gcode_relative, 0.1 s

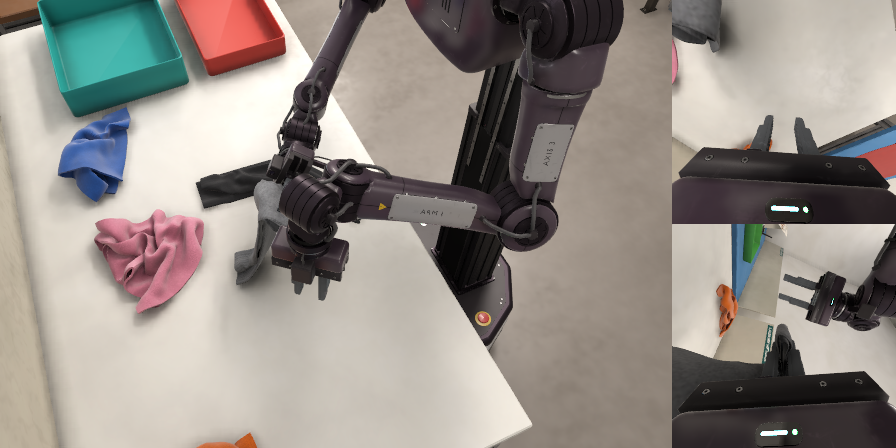R 454 91 1030, 51 85 15, -42 9 90, 8. L 467 260 1033, 9 11 -99, -77 64 0, 30. Base. Camera 597 692 1919, -21 -50 -84, -92 40 -2

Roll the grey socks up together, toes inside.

T1 G91 G1 X0.9 Y-0.3 Z2.0 A-2.2 B-3.5 C-0.4 S7.3
